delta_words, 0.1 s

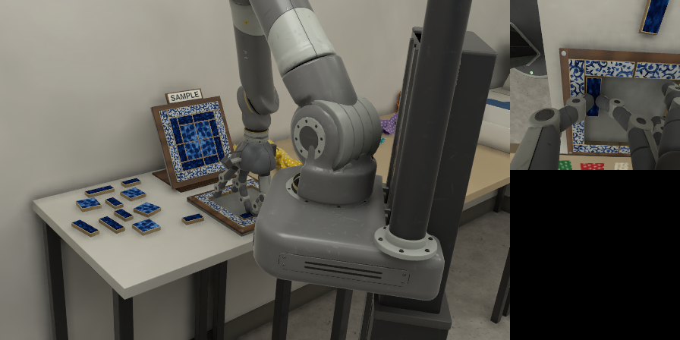R 31 642 1304, 0 100 0, -65 0 76, 2, tips 0 -14 176, 30 107 170, 0 11 179, -30 106 170. Base. Camera 1482, 2 39 92, 100 -6 0

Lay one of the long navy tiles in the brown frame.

R near 3 tipaway 0 close 2t500503499i500500500m500494498r500500500 B500500500
